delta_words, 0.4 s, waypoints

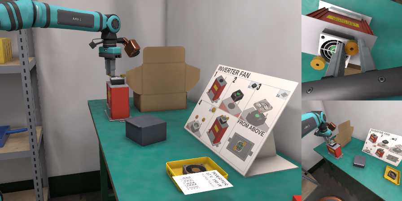R -191 206 1323, 0 100 0, -72 0 69, 23. Camera 411, 0 25 97, 100 0 0

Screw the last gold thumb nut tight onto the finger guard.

R right 0 ccw 1 open 17
